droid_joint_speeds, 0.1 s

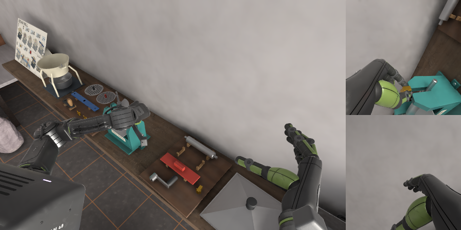R joints 59 45 -4 131 -117 75 -81, 434 -161 487, 38 90 -19, 91 -34 22, 96, tips 15 -12 123, 21 106 124, 4 106 125, -13 107 122, -28 104 102. L joints 57 56 -47 121 27 -104 25, 492 357 177, 6 59 -80, -100 3 -5, 0, tips 15 -37 124, 16 -59 125, 7 -45 63, -10 -43 56, -22 -42 50. Torso joints 371. Camera 116 -229 837, 52 51 -68, 68 -73 -3

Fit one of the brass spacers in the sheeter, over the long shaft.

[0.00, 0.00, 0.00, 0.00, 0.00, 0.00, 0.00, 0.00, 0.000, 0.000, 0.000, 0.000, 0.000, 0.000, 0.000, 0.000, 0.000, 0.000, 0.000, 0.000, 0.000, 0.000, 0.000, -0.04, 0.00, -0.02, -0.02, -0.03, 0.04, 0.02, 1.00, 0.000, 0.000, 0.000, 0.000, 0.000, 0.000, 0.000, 0.000, 0.000, 0.000, 0.000, 0.000, 0.000, 0.000, 0.000, 0.000]
